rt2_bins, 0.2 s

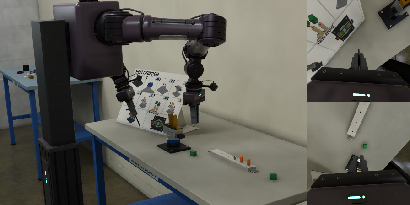R 413 -138 139, 0 1 -100, -85 -53 0, 8. L 321 235 110, 25 -23 -94, -65 -76 1, 5. Base. Camera -551 -1636 621, 45 86 -22, 88 -47 -5

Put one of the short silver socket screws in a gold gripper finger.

0 117 152 135 128 128 86 255 128 128 128 128 128 128 254 128 128 128
